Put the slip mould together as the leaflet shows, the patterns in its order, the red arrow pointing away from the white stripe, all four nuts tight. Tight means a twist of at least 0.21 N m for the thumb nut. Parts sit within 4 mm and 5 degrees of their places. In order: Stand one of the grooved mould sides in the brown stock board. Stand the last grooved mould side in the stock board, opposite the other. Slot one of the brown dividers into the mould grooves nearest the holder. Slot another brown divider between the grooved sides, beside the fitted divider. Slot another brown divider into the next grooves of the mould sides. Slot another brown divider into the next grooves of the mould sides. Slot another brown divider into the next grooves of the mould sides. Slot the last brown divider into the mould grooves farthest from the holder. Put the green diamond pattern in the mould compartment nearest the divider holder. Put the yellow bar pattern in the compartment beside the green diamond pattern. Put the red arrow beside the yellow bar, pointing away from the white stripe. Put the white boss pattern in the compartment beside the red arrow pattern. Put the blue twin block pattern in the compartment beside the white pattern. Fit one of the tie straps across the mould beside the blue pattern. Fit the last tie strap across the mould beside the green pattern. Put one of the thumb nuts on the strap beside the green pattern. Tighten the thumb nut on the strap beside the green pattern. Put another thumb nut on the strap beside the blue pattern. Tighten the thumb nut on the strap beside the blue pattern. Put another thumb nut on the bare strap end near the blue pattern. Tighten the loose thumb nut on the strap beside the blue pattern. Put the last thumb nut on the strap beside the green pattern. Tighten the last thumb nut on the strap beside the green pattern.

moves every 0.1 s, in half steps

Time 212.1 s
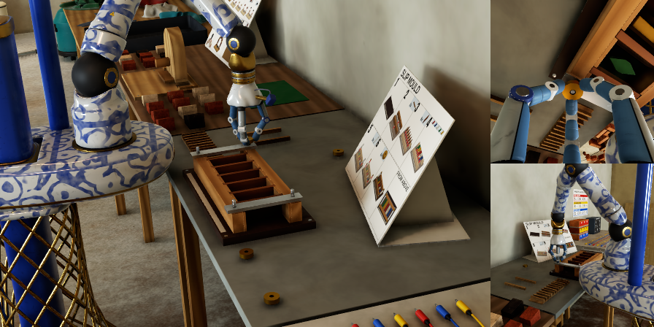C522 R490672727500600499405500470024t500480646i519509646m483508645e435554751

R500496500500476500500t500499500i501501500m499501500
R500498500500440500500t500499500i501501500m499501500
R500500498502406500500t500498500i502501500m498501500
R500500498502390500500t500494500i505502500m495504500
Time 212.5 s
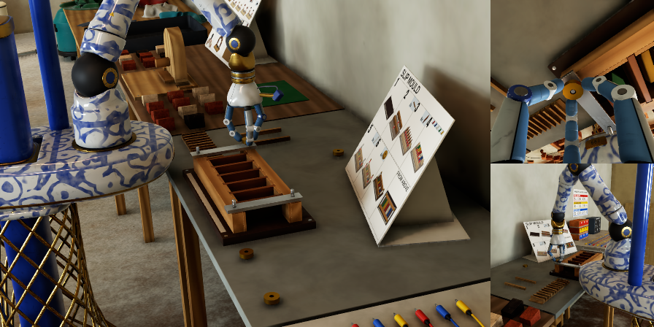C522 R490672726500600500431500428030t500477646i521511647m481510646e436552746

R500500500500386500500t500494500i506503499m494505500
R500500502500386500500t500495500i504503500m495504501
R500498500500386500500t500497500
R500498498500386500500i500501500e505492470
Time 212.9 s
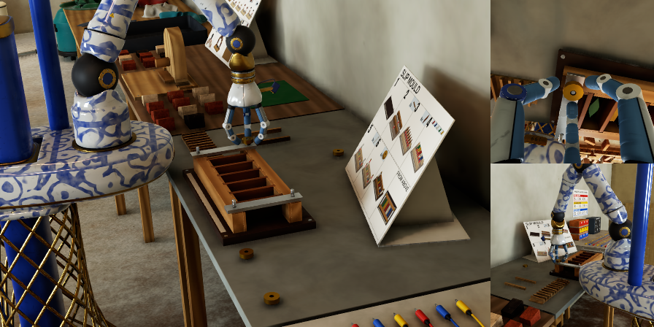C522 R490671727501600500507499400042t500471646i526514646m475514646e436549738

R500500498500386500500m499501500
R500500500500386502500
R500498500502386502500
R500498500502386502500
